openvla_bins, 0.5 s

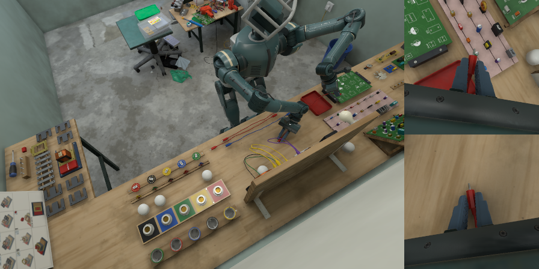R 464 24 1236, -36 81 46, -76 -54 36, 14. L 754 -231 1168, 68 46 57, -21 87 -45, 13. Base. Camera 1145, -8 -48 -88

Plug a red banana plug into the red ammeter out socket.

127 122 114 127 126 123 0 126 132 126 125 129 134 0 128 128 128
